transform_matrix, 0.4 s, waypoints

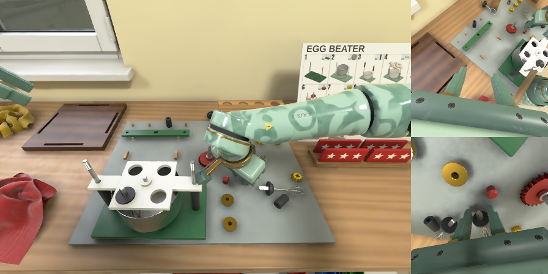R 497 -95 870, 25 -26 -93, 71 70 0, 30. L 540 366 1089, 30 -53 -79, -87 -48 0, 50. Base. Head 0 42. Camera 193 0 1280, 74 0 -67, 0 -100 0
right matrix: -0.658 0.710 0.251 0.497 0.662 0.704 -0.256 -0.095 -0.359 -0.002 -0.933 0.870; gripper: 0.030
left matrix: 0.383 -0.875 0.297 0.540 -0.696 -0.485 -0.529 0.366 0.607 -0.004 -0.795 1.089; gripper: 0.050
base: 0.000 0.000 0.000
head: 0.001 0.732

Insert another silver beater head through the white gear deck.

right matrix: -0.658 0.709 0.252 0.497 0.662 0.705 -0.256 -0.095 -0.359 -0.002 -0.933 0.870; gripper: 0.000
